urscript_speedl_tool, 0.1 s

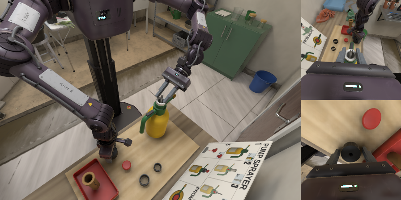R -135 699 265, 0 100 0, -7 0 -100, 72. L 79 453 405, -57 57 -59, -72 0 70, 32. Base. Camera 729, 5 76 65, 100 -7 0

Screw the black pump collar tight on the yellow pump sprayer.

speedl(in_tool([0.002, -0.006, 0.011, 0.00, 0.00, 0.00]), a=5) # right
rq_move(89) # right
speedl(in_tool([0.003, 0.005, 0.000, 0.00, 0.00, 0.00]), a=5) # left
rq_move(182) # left
set_base([0.000, 0.000, 0.00])
